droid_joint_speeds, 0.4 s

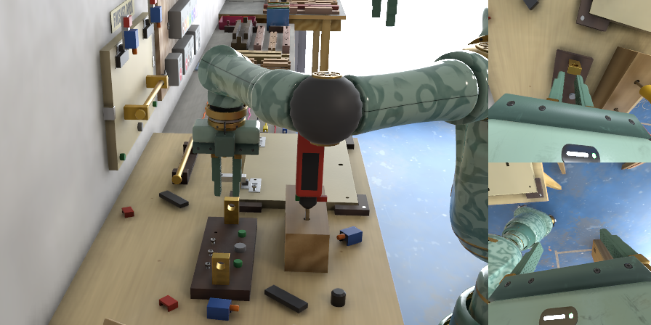R joints 124 65 -86 105 -130 145 -48, 438 -344 281, -1 1 -100, 57 -82 -1, 110. L joints 107 67 -100 106 -121 103 -57, 476 355 91, 0 -1 -100, -91 -42 0, 21. Torso joints 271. Base. Camera -78 1306 593, 44 -81 -38, -88 -48 0

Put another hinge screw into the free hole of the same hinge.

[0.00, 0.00, 0.00, 0.00, 0.00, 0.00, 0.00, 0.00, -0.02, 0.30, -0.04, -0.14, -0.02, -0.04, -0.44, 0.81, 0.000, 0.000, 0.000, 0.000]
